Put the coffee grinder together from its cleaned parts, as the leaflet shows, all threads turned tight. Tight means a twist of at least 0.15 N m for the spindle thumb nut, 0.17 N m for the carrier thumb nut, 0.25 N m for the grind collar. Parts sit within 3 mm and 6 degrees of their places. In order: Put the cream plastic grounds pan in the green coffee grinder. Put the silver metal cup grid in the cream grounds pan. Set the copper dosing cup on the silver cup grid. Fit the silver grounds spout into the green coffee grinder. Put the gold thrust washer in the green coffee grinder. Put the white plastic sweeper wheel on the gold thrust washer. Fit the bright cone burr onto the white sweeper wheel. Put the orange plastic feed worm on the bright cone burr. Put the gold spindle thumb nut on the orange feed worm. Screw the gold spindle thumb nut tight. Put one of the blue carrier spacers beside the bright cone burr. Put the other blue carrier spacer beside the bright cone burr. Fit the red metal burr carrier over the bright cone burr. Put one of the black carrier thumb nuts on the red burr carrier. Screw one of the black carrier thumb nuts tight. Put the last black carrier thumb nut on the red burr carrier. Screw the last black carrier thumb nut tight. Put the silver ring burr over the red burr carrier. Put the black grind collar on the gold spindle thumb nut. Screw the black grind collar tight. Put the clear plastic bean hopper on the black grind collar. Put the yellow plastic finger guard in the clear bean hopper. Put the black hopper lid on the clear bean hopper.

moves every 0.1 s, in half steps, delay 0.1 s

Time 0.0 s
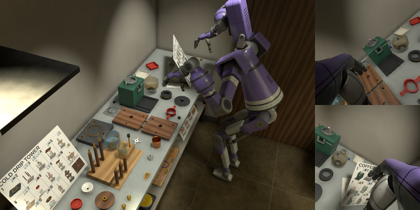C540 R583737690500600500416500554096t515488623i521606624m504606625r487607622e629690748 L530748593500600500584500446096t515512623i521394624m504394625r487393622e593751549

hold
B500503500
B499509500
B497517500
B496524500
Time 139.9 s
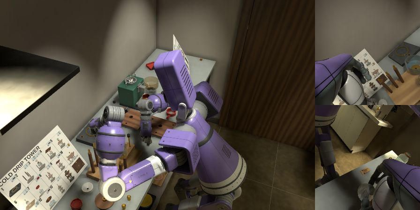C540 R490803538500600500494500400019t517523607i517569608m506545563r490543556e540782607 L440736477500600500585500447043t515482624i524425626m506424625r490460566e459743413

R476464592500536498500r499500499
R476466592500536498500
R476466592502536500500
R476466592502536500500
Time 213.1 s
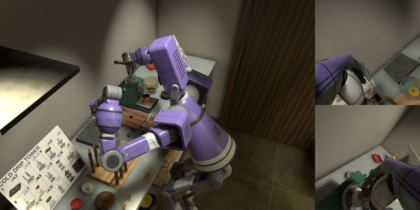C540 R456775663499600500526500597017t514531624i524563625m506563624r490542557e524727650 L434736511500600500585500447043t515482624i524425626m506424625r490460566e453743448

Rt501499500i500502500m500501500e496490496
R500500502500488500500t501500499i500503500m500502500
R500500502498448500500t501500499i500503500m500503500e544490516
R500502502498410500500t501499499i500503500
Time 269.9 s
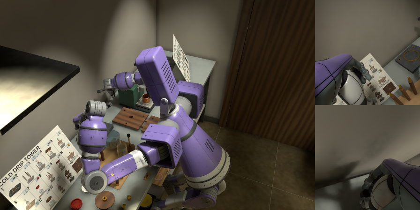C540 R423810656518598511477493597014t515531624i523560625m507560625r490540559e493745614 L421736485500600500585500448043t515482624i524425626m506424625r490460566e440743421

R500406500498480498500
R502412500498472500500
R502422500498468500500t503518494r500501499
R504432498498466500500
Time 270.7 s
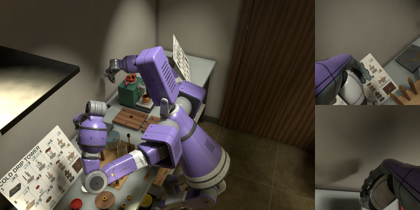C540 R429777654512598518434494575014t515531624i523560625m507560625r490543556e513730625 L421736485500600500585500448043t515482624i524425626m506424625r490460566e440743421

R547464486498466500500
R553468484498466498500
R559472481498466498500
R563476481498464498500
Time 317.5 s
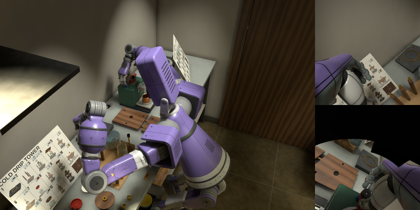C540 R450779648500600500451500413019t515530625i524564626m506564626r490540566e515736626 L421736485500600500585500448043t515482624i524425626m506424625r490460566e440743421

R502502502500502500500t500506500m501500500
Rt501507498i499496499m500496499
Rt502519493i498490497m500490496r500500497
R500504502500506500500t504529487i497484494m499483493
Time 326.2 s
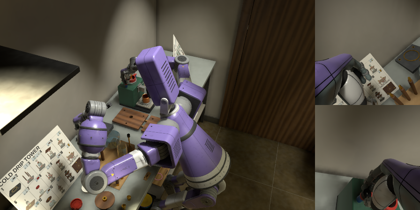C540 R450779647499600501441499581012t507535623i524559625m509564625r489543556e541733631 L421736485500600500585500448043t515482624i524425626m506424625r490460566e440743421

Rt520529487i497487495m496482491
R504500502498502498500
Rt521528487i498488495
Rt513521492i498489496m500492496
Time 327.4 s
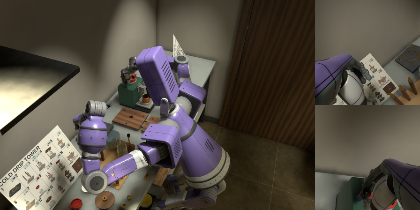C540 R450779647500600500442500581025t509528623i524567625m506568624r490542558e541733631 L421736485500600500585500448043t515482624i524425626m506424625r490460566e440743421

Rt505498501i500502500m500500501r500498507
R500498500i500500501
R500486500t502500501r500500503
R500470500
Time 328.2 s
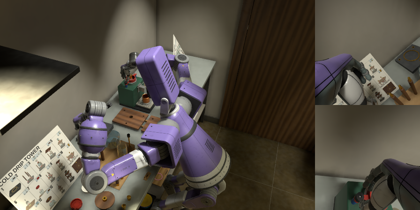C540 R450769648500600500442500581027t515526624i523568626m506568625r490540566e540730631 L421736485500600500585500448043t515482624i524425626m506424625r490460566e440743421

R498484500
hold
R500500500
hold
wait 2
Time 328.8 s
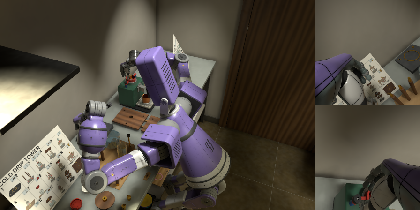C540 R450767647500600500442500581027t515526624i523568626m506568625r490540566e540729631 L421736485500600500585500448043t515482624i524425626m506424625r490460566e440743421

R523504488500492500500t500497500i500503500m500503500
R548506474500482500500
R569508464500472500500m500503500
R585512455500466500500
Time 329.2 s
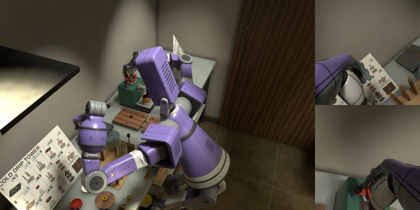C540 R459769643500600501432499573033t514523624i523571626m506571625r490540566e551733631 L421736485500600500585500448043t515482624i524425626m506424625r490460566e440743421

R588514453498464500500
R585518455498464498500
R577528456498462498500
R567540458498462500500
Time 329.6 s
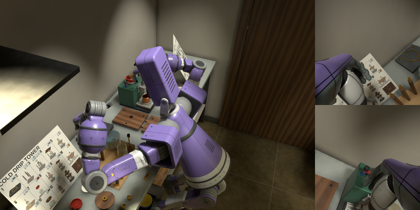C540 R477773633500600501415499552034t514523624i523571626m506571625r490540566e572741626 L421736485500600501585500448043t515482624i524425626m506424625r490460566e440743421

R551554466498462500500e567540464
R534568473500464498500
R514580481500466498500
R503586486498468500500
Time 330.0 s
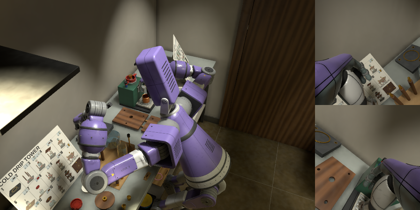C540 R485787626500600501404500527034t514523624i523571626m506571625r490540566e583747620 L421736485500600500585500448043t515482624i524425626m506424625r490460566e440743421

R499570490498476500500
R500548494500484500500
R500526496500492500500
hold
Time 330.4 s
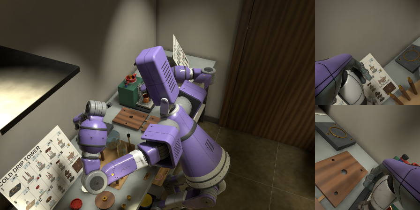C540 R485798625500600500401500514034t514523624i523571626m506571625r490540566e584746620 L421736485500600500585500448043t515482624i524425626m506424625r490460566e440743421

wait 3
B499500500
B493499500
B481496500
B468493500
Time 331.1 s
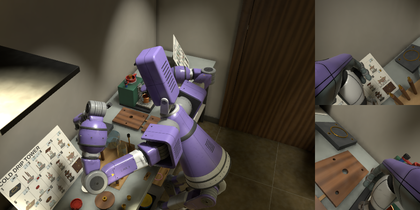C540 R486799624500600500401500514034t514523624i523571626m506571625r490540566e587746619 L422737484500600500585500448043t515482624i524425626m506424625r490460566e444743420

B456490499
B447489499
B443488499
B441487499
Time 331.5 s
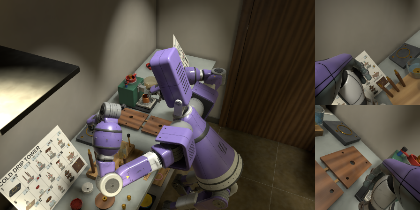C540 R507798621500600500401500514034t514523624i523571626m506571625r490540566e609746615 L443736481500600500585500448043t515482624i524425626m506424625r490460566e465743416

B440487499
B443488500
B451489500
B459491499
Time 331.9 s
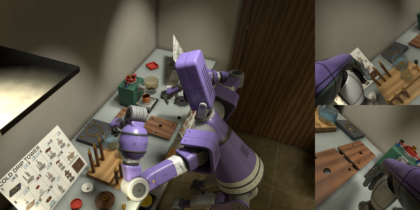C540 R536798615500600500401500515034t514523624i523571626m506571625r490540566e634746610 L471736475500600500585501447043t515482624i524425626m506424625r490460566e490743411

B472494499
B484497500
hold
hold
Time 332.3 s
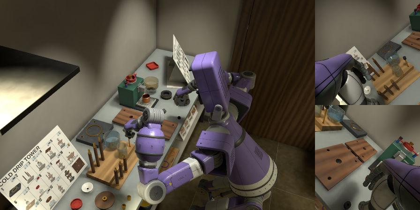C540 R545798613500600500401500515034t514523624i523571626m506571625r490540566e643746608 L480736474499600500585501447043t515482624i524425626m506424625r490460566e498743410

hold
hold
hold
hold
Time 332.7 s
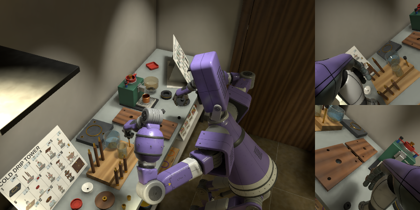C540 R544798614500600500401500515034t514523624i523571626m506571625r490540566e642746608 L479736474500600500585500447043t515482624i524425626m506424625r490460566e498743410

hold
R496526500
R494554502
R494576502
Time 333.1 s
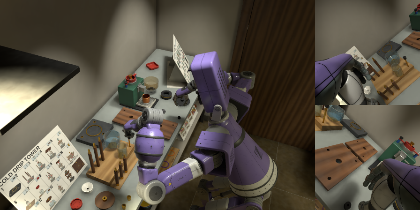C540 R543804614500600500401500515034t514523624i523571626m506571625r490540566e641746609 L479736474500600500585500447043t515482624i524425626m506424625r490460566e498743410

R498586500
R500572498
R500552500
R500526500
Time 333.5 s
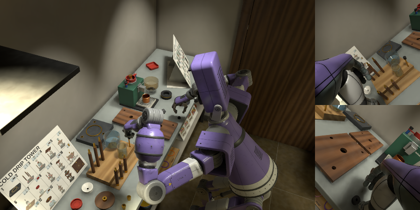C540 R543818614500600500401500515034t514523624i523571626m506571625r490540566e637745612 L479736474500600500585500447043t515482624i524425626m506424625r490460566e498743410

hold
R500500500500498500500
hold
hold
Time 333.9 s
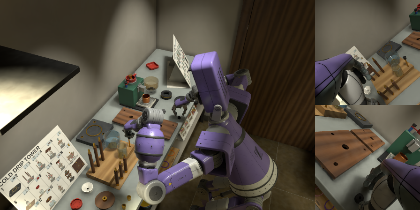C540 R543821614500600500401500514034t514523624i523571626m506571625r490540566e636745612 L479736474500600500585500447043t515482624i524425626m506424625r490460566e498743410

hold
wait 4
R500516498
R500532498t501503500i500496500m500497500
R498536500t501505500i500494500m500495500
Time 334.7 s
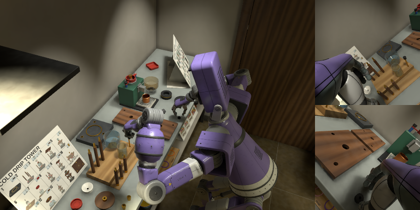C540 R543823614500600500401500514034t514523624i523571626m506571625r490540566e635745613 L479736474500600500585500447043t515482624i524425626m506424625r490460566e498743410

R500530500i500494500m500495500
R500518500t500504500i500493500m500494500
Rt500504500i500493500m500494500
Ri500493500m500494500
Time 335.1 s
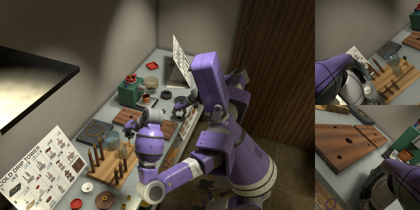C540 R543828614500600500401500514021t515528624i524563626m506565626r490540566e632744614 L479736474500600500585500447043t515482624i524425626m506424625r490460566e498743410

R500500500t500504500i500493499m500494499
Rt500499500i500499499m500494500
Rt500505499i500496499m500498499
Rt501514496i499494498m499496498r500500497
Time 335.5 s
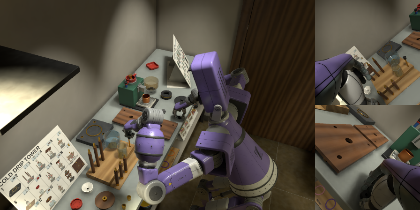C540 R543828614500600500401500514017t515527625i524559626m507559626r490540566e632744614 L479736474500600500585500447043t515482624i524425626m506424625r490460566e498743410

Rt502520494i498491497m499494496
Rt501515495i498493497m500495497r500500497
Rt501515496i498491497m500493497r500500497
R500498500t501514496r500500497
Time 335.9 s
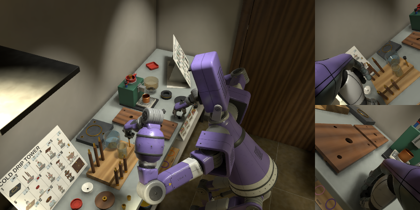C540 R543828614500600500401500514014t515531624i524559626m506560625r490540563e632744614 L479736474500600500585500447043t515482624i524425626m506424625r490460566e498743410

R500482500
R500464500r500500497
R500442500
R500422500
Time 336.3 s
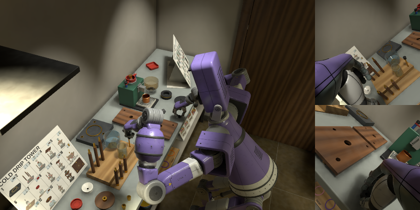C540 R543823614500600500401500514014t515530624i524558626m506560625r490541560e636744612 L479736474500600500585500447043t515482624i524425626m506424625r490460566e498743410

R494410500500498500500t501516495r500501498
R486406503500494500500t501518495i498490497m500493497r500501498
R472406506500486500500t502519494i498489496m500492496
R458412507500478500500t502520493i498488496m500491496r500501499
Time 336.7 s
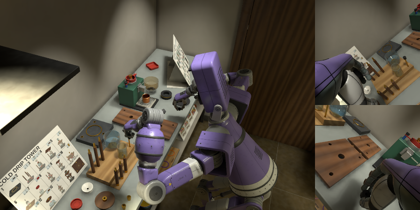C540 R541803614500600500401500511014t515530624i524558626m506560625r490541557e638743611 L479736474500600500585500447043t515482624i524425626m506424625r490460566e498743410

R447418508500472498500m499491496
R441420511500470500500t501514496i498492497m499494498r500501499
R443428511500470500500t501515496i498491497r500501499
R451436510500474500500t502517495i497490496m500492497
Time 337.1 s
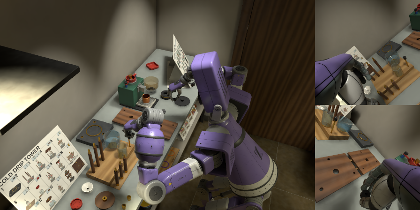C540 R529785616500600500401500490013t515530624i524558626m506560625r490542556e625739617 L479736474500600500585500447043t515482624i524425626m506424625r490460566e498743410

R462448507500480500500t502519494i498489496m500491496
R472464504500486500500t502520493i497488496
R486482503t502517495i498490497m500493497
R496494502500498500500t501514496i498492497m500494497
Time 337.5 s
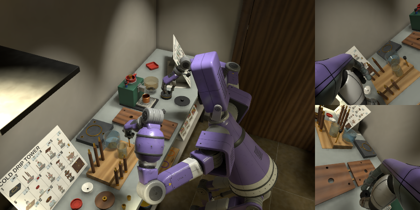C540 R521775618500600500403500476013t515530624i524558626m506559625r490543556e617737619 L479736474500600500585500447043t515482624i524425626m506424625r490460566e498743410

Ri498491497
hold
Rm499494498
hold
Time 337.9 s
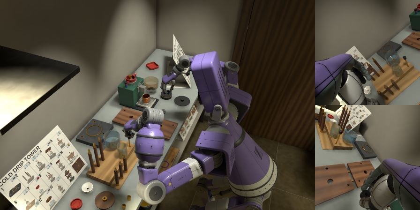C540 R521775618500600500403500475014t515530624i524558626m507560625r490543556e617737619 L479736474500600500585500447043t515482624i524425626m506424625r490460566e498743410

B503499500
B509494500
B518487500
B527481500
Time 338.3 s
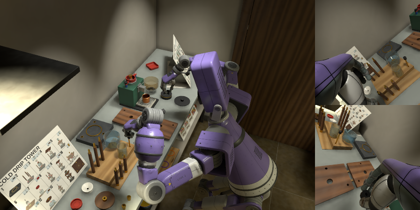C540 R520774619500600500403500475014t515530624i524558626m506560625r490543556e614737622 L478736475500600501585501447043t515482624i524425626m506424625r490460566e496743414

B536475501
B541471501
B545468500
B548466500
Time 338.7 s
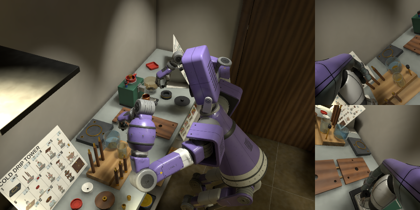C540 R508775639500600500403500475014t515530624i524558626m506560625r490543556e603737641 L465736495500600501585501447043t515482624i524425626m506424625r490460566e485743432

B549466501
B548467501
B545469500
B539473500
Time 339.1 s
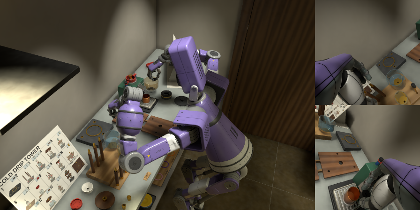C540 R494775661500600500403500475014t515530624i524558626m506560625r490543556e589737662 L451736517500600500585500448043t515482624i524425626m506424625r490460566e471743453

B532477501
B524483501
R502498496 B516489500
hold
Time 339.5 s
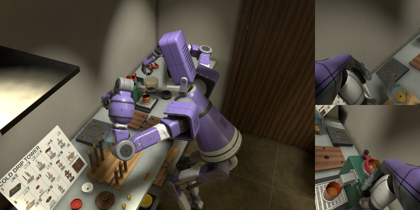C540 R486775673500600500403500475014t515530624i524558626m506560625r490543556e582737674 L444736529500600500585500448043t515482624i524425626m506424625r490460566e464743465

hold
hold
hold
hold
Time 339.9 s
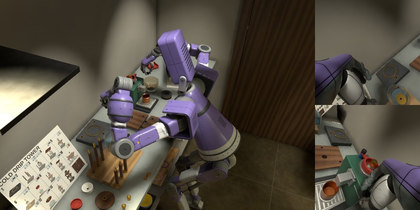C540 R487775672500600500403500475014t515530624i524558626m506560625r490543556e582737674 L445736528500600501585501448043t515482624i524425626m506424625r490460566e464743465

hold
hold
hold
R482494503500492500500
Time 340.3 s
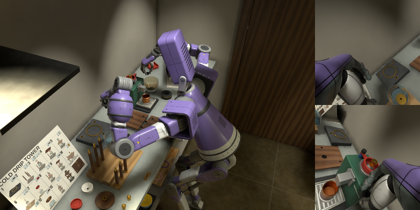C540 R486775673500600500403500475014t515530624i524558626m506560625r490543556e582737674 L444736529500600500585500448043t515482624i524425626m506424625r490460566e464743465

R463488509500482500500
R449482512500476500500t501516495i498490496m500494497
R441480515500472500500t501518495i498489496m500493497
R437478517500470500500t501519493m500492496
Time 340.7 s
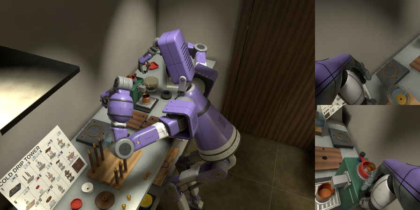C540 R478772675500600500408500462014t515530624i524558626m506559625r490543556e569734676 L444736529500600500585500448043t515482624i524425626m506424625r490460566e464743465

R437480517500470500500t502520493i498488495
R445494513502474500500
R457510510502478500500
R476524506
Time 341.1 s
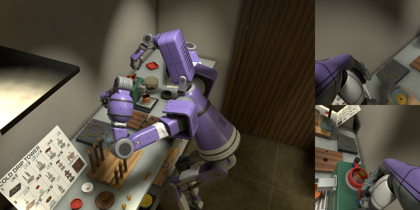C540 R464770678501600500419500442013t515530624i524558626m506560625r490543556e551733674 L444736529500600500585500448043t515482624i524425626m506424625r490460566e464743465

R492528503500496502500e492504501
R500518502t502517495i498490497m500493497
Rt501514496i498492497m500494498
hold
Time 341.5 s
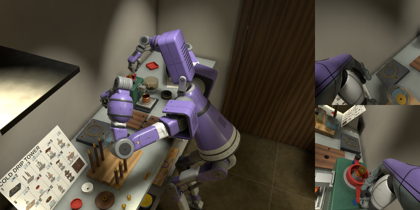C540 R463774679500600500420500440013t515530624i525558626m507560625r490543556e550734674 L444736529500600500585500448043t515482624i524425626m506424625r490460566e464743465

Ri498491497
Rt502514496i498491497
hold
hold
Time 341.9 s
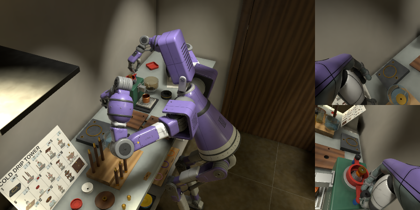C540 R463774679500600500420500440014t515530624i525558626m507560626r490543556e550734674 L444736529500600500585500448043t515482624i524425626m506424625r490460566e464743465

R502502500
hold
hold
hold
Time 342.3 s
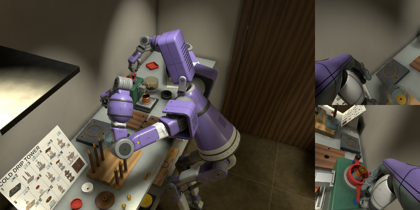C540 R464774679500600500420500440014t515530624i524558626m507560626r490543556e551734674 L444736529500600500585500448043t515482624i524425626m506424625r490460566e464743465

R498504498
R498512498
R500516500
R500514502
R500510500
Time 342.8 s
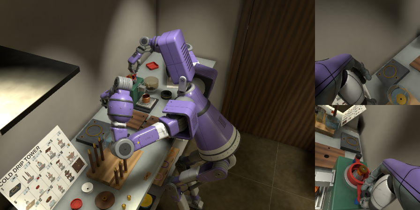C540 R463777679500600500420500440014t515530624i524558626m507560626r490543556e551735674 L444736529500600500585500448043t515482624i524425626m506424625r490460566e464743465

hold
Rt502516496m499493497
Rt503518494i497490496m499492496
R502500500500508498500t502514496i498492497m500494497
R502500502500544498500t501505499i500497499m500498499
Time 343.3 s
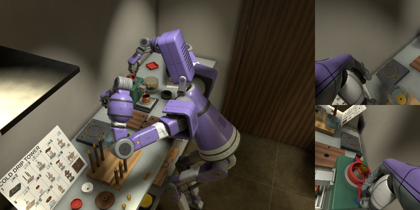C540 R463777679500600500419500441014t515530624i524558626m506560625r490543556e551735674 L444736529500600500585500448043t515482624i524425626m506424625r490460566e464743465

R502502502500580500500t500501500i501499500m501499500
R504502502500594502500t500501500i500499500m500499500e561488505
R504502502500592502500
R502502502500592500500t501501500
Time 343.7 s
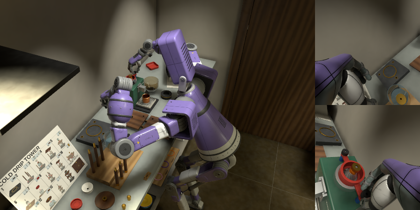C540 R463777679500600500400500501016t514530624i525559626m507563627r490543556e561733675 L444736529500600500585500448043t515482624i524425626m506424625r490460566e464742464

R502504502500592500500
R502504500500596500500m500495499e478484496
R502504500502604500500i499497499
R502502500502608498500m500494498
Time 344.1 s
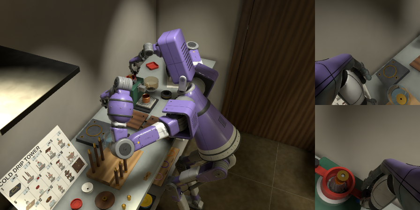C540 R463777678500600499419500558016t515530624i525560626m507563627r490543556e557730675 L444736529500600500585500448043t515482624i524425626m506424625r490460566e464743465

R500504500500612498500i499496499m499493498e416478481
R500504500500612500500
R502502498502614498500i499496499m499493498
R502504498502610498500t499498500i499499499m500496498e404492460
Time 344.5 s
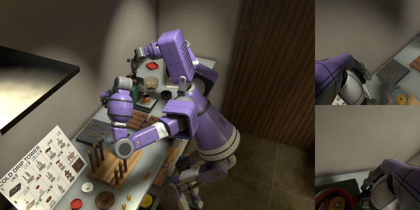C540 R463777679499600499499501600015t515530625i525559626m506561626r490543556e538727669 L444736529500600500585500448043t515482624i524425626m506424625r490460566e464743465

R502504498502570498500t499494499i498505499m500502498r500499502
R502502498t499493499i499509499m500504498r500499505
R502500500t500496500i499508499m500504498r500499505
R500498500500496500500t500501500m500504499r500499505
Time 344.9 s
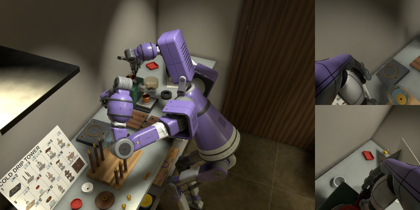C540 R463778679500600500529500596025t514524624i524565625m506563624r490542559e531726666 L444736529500600500585500448043t515482624i524425626m506424625r490460566e464743465

R498500500500458500500t501503501m500503501r500499505
R498500502500414500500i500500501r500499505
R502498502500394500500t500502500i500499501e595504536
R502498500500390500500
